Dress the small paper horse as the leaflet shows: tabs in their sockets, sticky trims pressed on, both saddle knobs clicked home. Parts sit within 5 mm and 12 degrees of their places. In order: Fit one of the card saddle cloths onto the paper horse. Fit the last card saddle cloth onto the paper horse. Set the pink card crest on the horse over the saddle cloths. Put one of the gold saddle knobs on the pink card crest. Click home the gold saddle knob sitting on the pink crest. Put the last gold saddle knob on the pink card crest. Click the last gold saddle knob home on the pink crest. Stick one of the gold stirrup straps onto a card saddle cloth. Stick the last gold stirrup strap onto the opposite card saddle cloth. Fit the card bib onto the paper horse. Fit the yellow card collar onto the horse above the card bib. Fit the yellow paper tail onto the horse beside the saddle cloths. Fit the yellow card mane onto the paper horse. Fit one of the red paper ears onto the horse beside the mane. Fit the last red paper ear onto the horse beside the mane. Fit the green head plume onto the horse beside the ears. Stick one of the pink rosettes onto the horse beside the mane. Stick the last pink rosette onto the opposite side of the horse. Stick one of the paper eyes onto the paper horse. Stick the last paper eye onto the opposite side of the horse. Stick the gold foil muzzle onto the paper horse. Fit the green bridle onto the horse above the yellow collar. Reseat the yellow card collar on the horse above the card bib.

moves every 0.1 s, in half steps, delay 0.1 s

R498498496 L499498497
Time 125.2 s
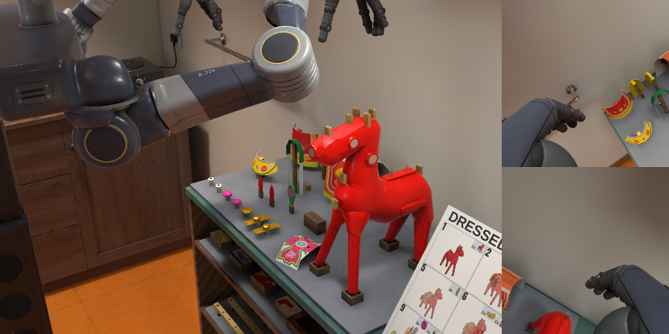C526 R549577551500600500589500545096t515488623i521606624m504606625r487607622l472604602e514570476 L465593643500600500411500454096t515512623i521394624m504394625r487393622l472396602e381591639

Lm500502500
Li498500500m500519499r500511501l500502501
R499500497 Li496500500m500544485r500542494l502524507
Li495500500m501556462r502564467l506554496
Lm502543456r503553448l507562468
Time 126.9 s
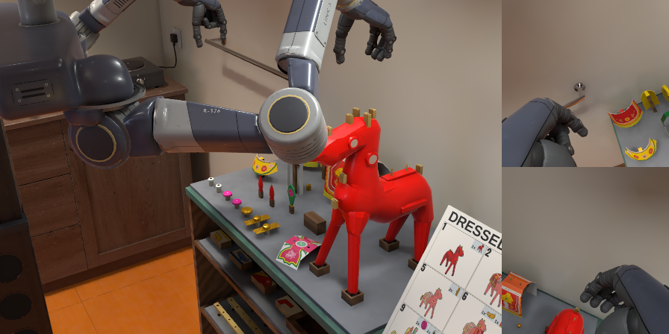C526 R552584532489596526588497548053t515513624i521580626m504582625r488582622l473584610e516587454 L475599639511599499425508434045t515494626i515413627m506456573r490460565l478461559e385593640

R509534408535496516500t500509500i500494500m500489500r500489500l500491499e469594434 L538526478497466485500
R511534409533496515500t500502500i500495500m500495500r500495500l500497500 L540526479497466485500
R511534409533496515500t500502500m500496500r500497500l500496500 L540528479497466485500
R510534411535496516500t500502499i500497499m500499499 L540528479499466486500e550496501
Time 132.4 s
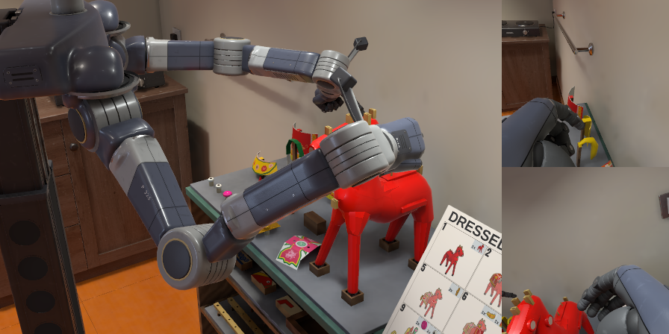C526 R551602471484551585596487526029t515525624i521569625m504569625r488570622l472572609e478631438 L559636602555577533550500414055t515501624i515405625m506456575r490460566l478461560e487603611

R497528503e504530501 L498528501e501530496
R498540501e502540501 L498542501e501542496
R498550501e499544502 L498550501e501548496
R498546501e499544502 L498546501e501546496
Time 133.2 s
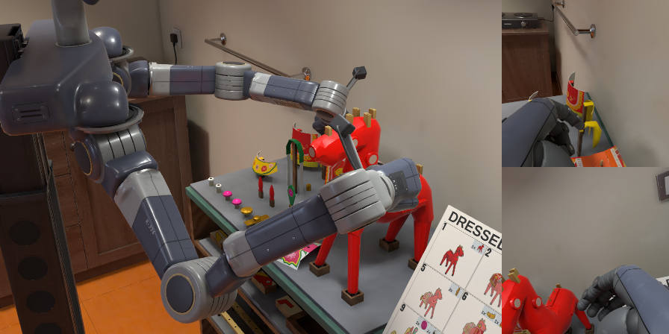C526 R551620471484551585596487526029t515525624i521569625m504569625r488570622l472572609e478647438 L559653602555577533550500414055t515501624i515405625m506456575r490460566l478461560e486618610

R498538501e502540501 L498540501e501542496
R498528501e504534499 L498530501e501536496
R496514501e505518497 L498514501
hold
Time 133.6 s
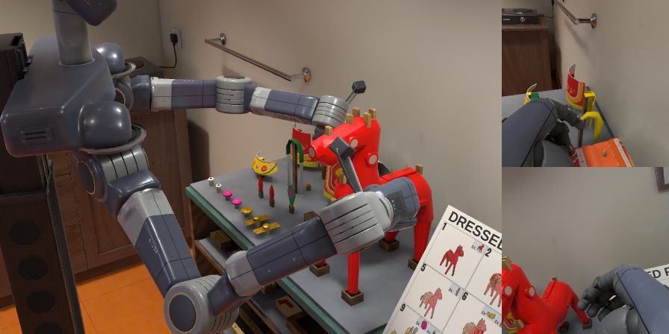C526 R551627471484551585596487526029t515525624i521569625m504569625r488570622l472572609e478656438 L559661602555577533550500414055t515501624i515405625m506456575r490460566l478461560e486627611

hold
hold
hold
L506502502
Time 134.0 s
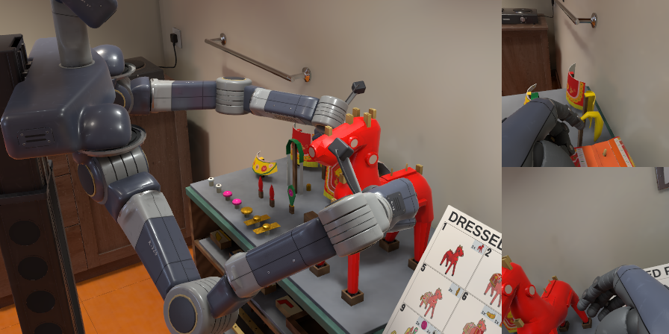C526 R551627471484551585596487526029t515525624i521569625m504569625r488570622l472572609e478656438 L559661602555577533550500414055t515501624i515405625m506456575r490460566l478461560e487628611

L516504502
L521508506
L523514508
L518516509
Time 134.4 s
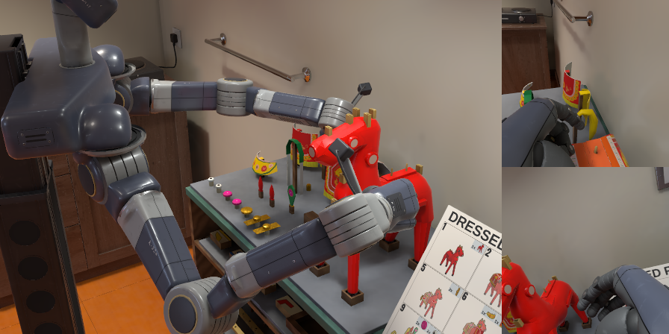C526 R551627471484551585596487526029t515525624i521569625m504569625r488570622l472572609e478656438 L563662603555577533551500414055t515501624i515405625m506456575r490460566l478461560e487628608

L510512509
L503506505
hold
hold
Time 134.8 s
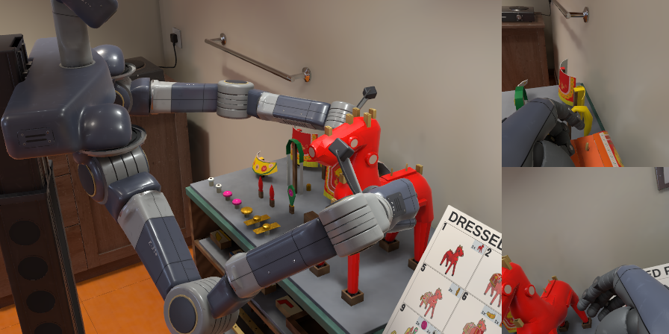C526 R551627471484551585596487526029t515525624i521569625m504569625r488570622l472572609e478656438 L566665604555577533550500414055t515501624i515405625m506456575r490460566l478461560e488629606

Lt500503500i500497500
Lt500505500i500495500
Lt500504500
hold
L498502501
L505510505498502499500
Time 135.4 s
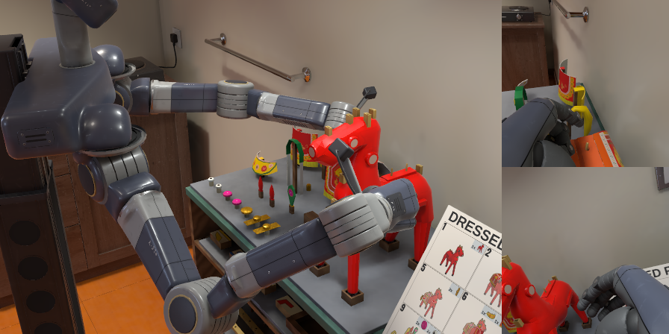C526 R551627471484551585596487526029t515525624i521569625m504569625r488570622l472572609e478656438 L566665604555577533550500414063t515506624i515400625m506456575r490460566l478461560e488629606

L512518510
L514522510
L514522510
L510518509
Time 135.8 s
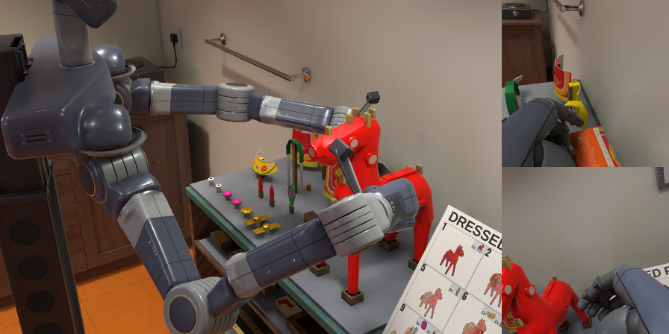C526 R551627471484551585596487526029t515525624i521569625m504569625r488570622l472572609e478656438 L569669605556577532550500413063t515506624i515400625m506456575r490460566l478461560e488630604

L507514506
L503508505
hold
hold
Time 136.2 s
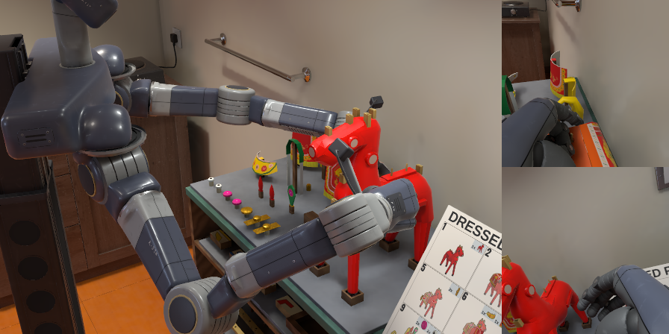C526 R551627471484551585596487526029t515525624i521569625m504569625r488570622l472572609e478656438 L571672606556577532550500413063t515506624i515400625m506456575r490460566l478461560e488631602

Lt500494500i500505500
Li500506500
Lt500494500i500506500
Lt500494500i500506500
Lt500495501i500504501
Lt500490501i500510501m500500498r500500498l501499498
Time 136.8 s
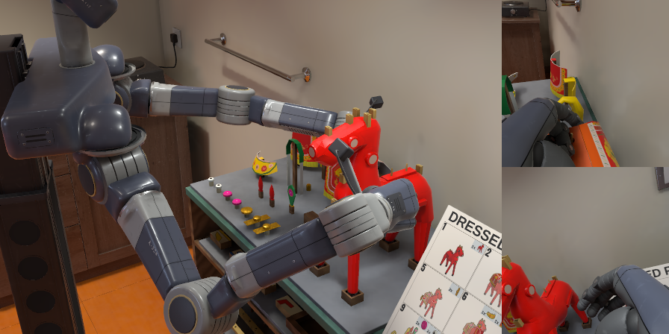C526 R551627471484551585596487526029t515525624i521569625m504569625r488570622l472572609e478656438 L571672606556577532550500413053t515500624i515406625m506456575r490460566l478461560e488631602

Lt501484501i501515501m500500497r500500497
Lt501483500i501517500l501499497
L496498501t501482500i501517500m500500497r500500497l501500497
L496490501m500500497r500500497
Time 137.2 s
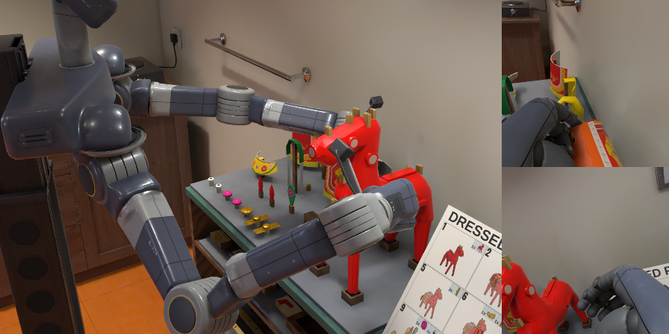C526 R551627471484551585596487526029t515525624i521569625m504569625r488570622l472572609e478656438 L571672606556577532550500413049t515497625i515410625m506456572r490460564l479460558e488631602

L494482500m500500497l500500498
L494476500m500500497r500500497l500500498
L494472500
L498462499m500500497r500499497l500499498
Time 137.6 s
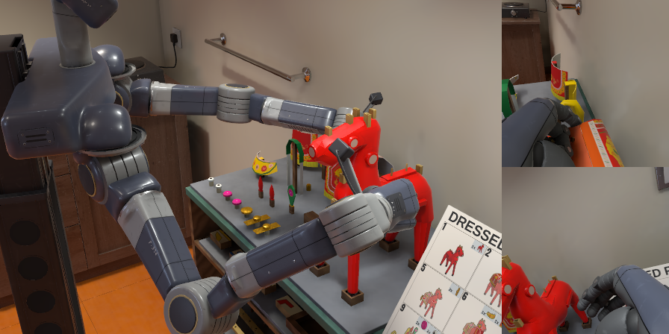C526 R551627471484551585596487526029t515525624i521569625m504569625r488570622l472572609e478656438 L570669606556577532550500413048t515496625i515411625m506456568r490460560l479460555e488630603

L502454492498504499500e505470495
L511448470495510496500m500500497r500499498l500499498
L521442450491518493500
L526442430488526490500
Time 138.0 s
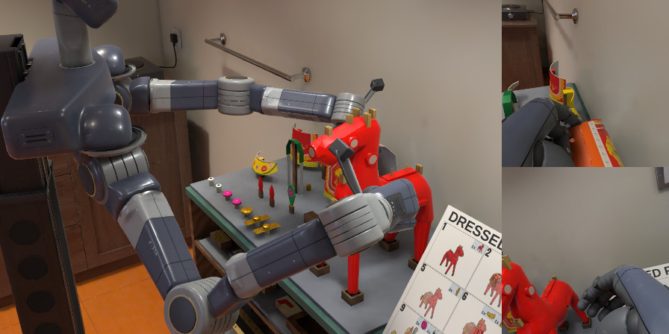C526 R551627471484551585596487526029t515525624i521569625m504569625r488570622l472572609e478656438 L572660603558577528547497412048t515496625i515411625m506456565r490459558l478459553e489625602

L527444420488530490500m500499498r499499499l500499499
L526452422488532492500
L529456427488534492500
L528464431490536491500r500498499e501482490
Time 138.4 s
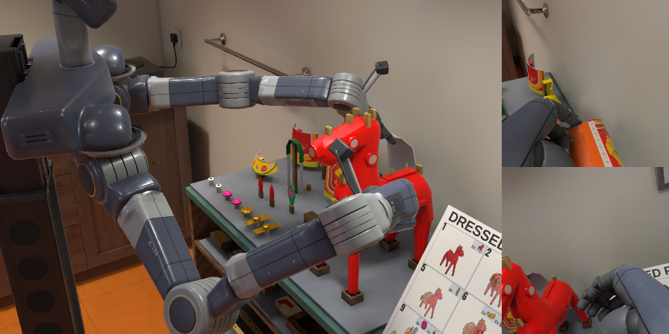C526 R551627471484551585596487526029t515525624i521569625m504569625r488570622l472572609e478656438 L579648586566575508526487404049t515496625i515411625m506455563r490458556l478458551e489620598

L528468437492536491500
L527474443494536492500
L524480446496536491500
L518486451498538491500
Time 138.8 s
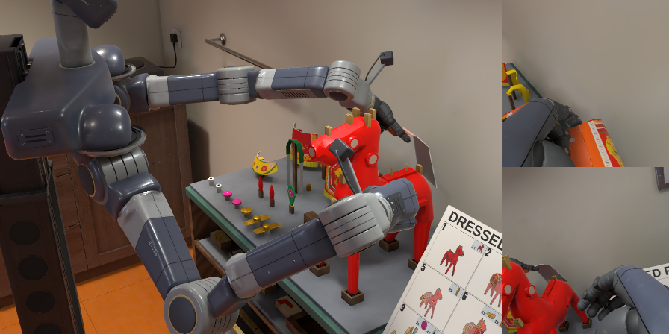C526 R551627471484551585596487526029t515525624i521569625m504569625r488570622l472572609e478656438 L586641570569571485499480402049t515496625i515411625m506455563r490457556l478458551e489617597

L513490456500536494500
L508494459502536494500
Re504498501 L505496462504538493500e499504518
L502498465506538493500
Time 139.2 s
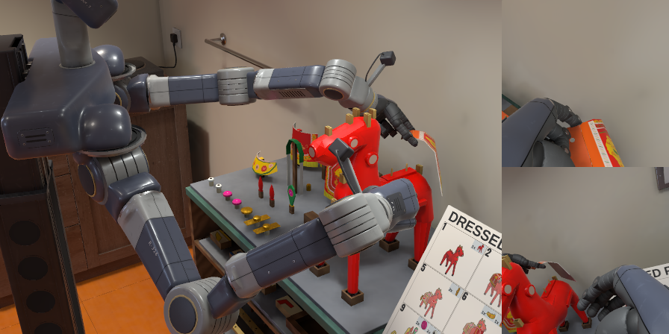C526 R551627471484551585596487526029t515525624i521569625m504569625r488570622l472572609e478656438 L589639558566567466471481406049t515496625i515411625m506455563r490457556l478458551e489618599

L497498466505536495500
L493500467507536496500
L491500466507536496500
L486504469507536496500
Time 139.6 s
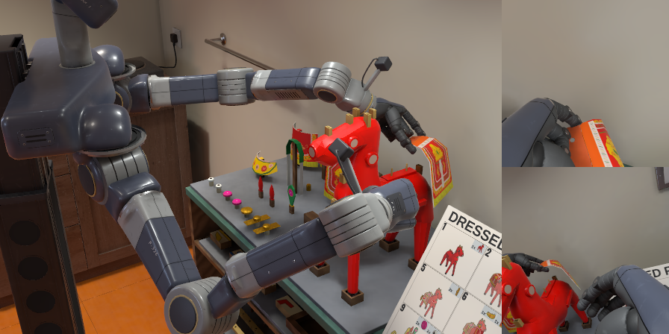C526 R551627471484551585596487526029t515525624i521569625m504569625r488570622l472572609e478656438 L589639550557567452445488417049t515496625i515411625m506455563r490457556l478458551e489620603

L482506470509536496500
L477506471511534497500
L473508470513534499500e496502513
L472512473513530499500
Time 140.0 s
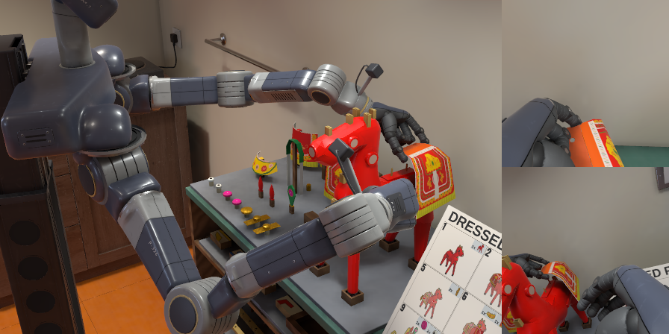C526 R551627471484551585596487526029t515525624i521569625m504569625r488570622l472572609e478656438 L585640542544570444425495434049t515496625i515411625m506455563r490457556l478458551e488623607

L473514478513524499500
L479520486508516500500
L488524497504508501500
L496516501
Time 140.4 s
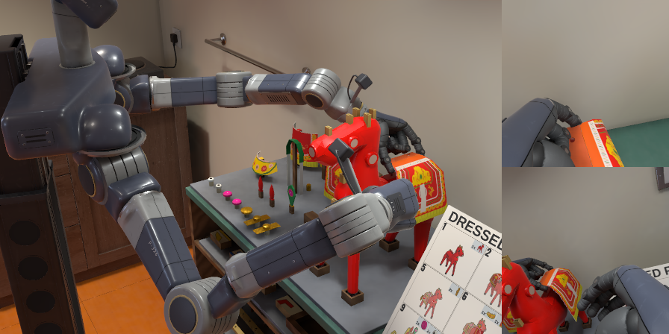C526 R551627471484551585596487526029t515525624i521569625m504569625r488570622l472572609e478656438 L580644537534575443414500449049t515496624i515411625m506455563r490457556l478458551e487624609

L498504501
hold
hold
L497500503
hold
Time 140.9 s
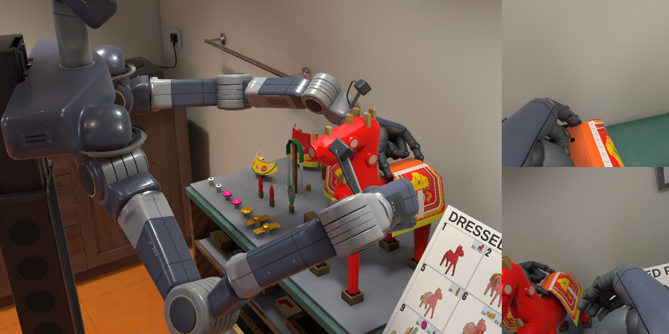C526 R551627471484551585596487526029t515525624i521569625m504569625r488570622l472572609e478656438 L580646537533576443413500450049t515496624i515411625m506455563r490457556l478458551e487625610

L497504503
L498508501
L498510501
L498510501501500498500
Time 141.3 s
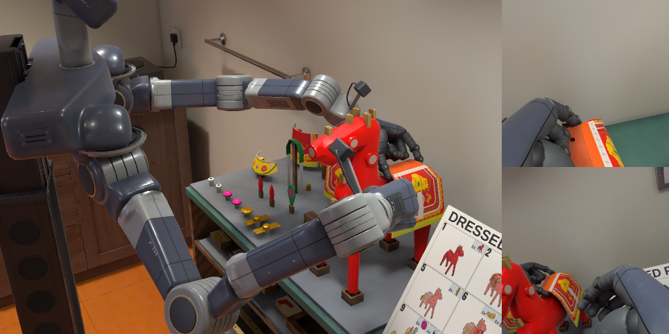C526 R551627471484551585596487526029t515525624i521569625m504569625r488570622l472572609e478656438 L580648537533576443413500450049t515496624i515411625m506455563r490457556l478458551e487626610

L498510501
L497510503
hold
hold
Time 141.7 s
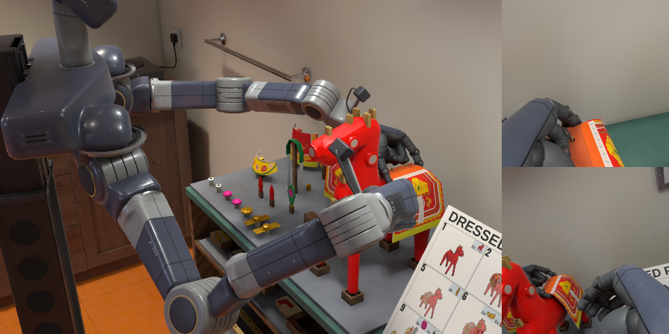C526 R551627471484551585596487526029t515525624i521569625m504569625r488570622l472572609e478656438 L580650537533575443413501450049t516496625i515410625m506455563r490457556l478458551e487627610

hold
hold
Lt499488500i501511501
Lt500496500i500504500
Lt500501500i500499500
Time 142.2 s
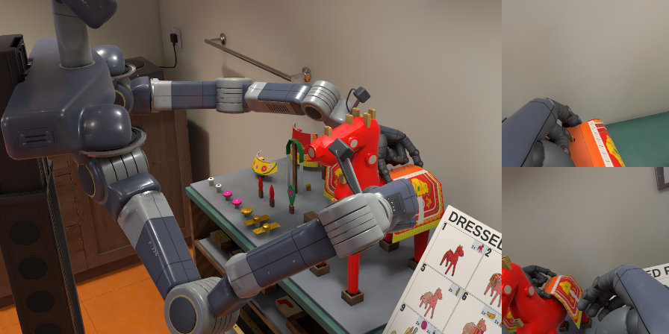C526 R551627471484551585596487526029t515525624i521569625m504569625r488570622l472572609e478656438 L580650537533575443413500450049t517496625i515410625m506455563r490457556l478458551e487628610

Lt500502500i500499500
Lt500503500i500498500
Lt499504500i500497500
Lt498512499i500489499m500501505r500502504l501502502
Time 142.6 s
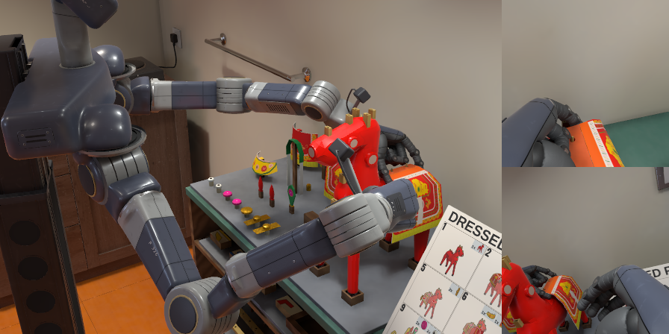C526 R551627471484551585596487526029t515525624i521569625m504569625r488570622l472572609e478656438 L580650537533576443413500450052t518498624i515407625m506455563r490457556l478458551e487628610

Lt497513498i500489499m500501506r500501503l501503503
Lt496512497i500494499m500500506r500502507l501502506
Lt495509497i500500501m500500506r500501504
L496500501t494507497m500500506l500500503
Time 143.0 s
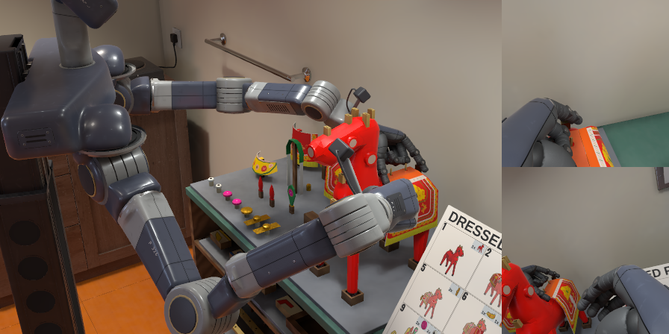C526 R551627471484551585596487526029t515525624i521569625m504569625r488570622l472572609e478656438 L580650537533575443413500450067t519508624i515396624m506456568r490458560l479461554e487628610

Lt494504498r500500502l500500502
L496500501500500500500t493501499r500500502l500500502
Lt493499500r500500502
Lt493497500r500500502l500500502
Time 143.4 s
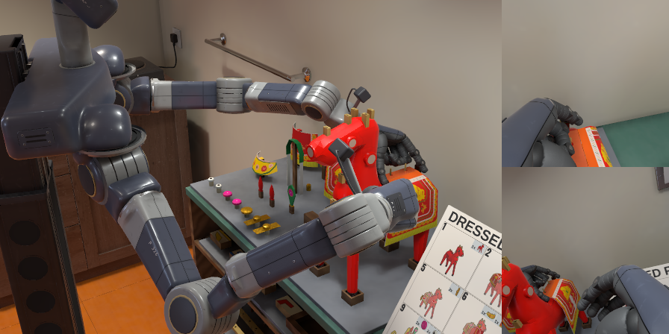C526 R551627471484551585596487526029t515525624i521569625m504569625r488570622l472572609e478656438 L580650537533575443414500449069t517510623i515397625m506456574r490459564l478461559e487628610

Lt494496501
Lt494494501r500501501
Lt494495501r500501501
Lt493496500
hold
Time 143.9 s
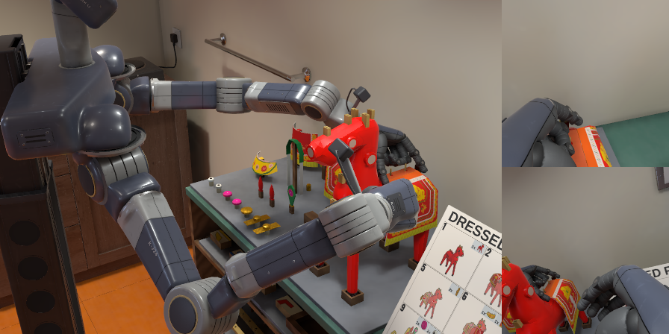C526 R551627471484551585596487526029t515525624i521569625m504569625r488570622l472572609e478656438 L580650536533575443414500450064t516506624i515397625m506456574r490460566l478461560e487627610

hold
Lm500501501
hold
hold
hold
hold
hold
Lm499500499
hold
Lm500499499
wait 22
L496500505
L495494511
L491486516
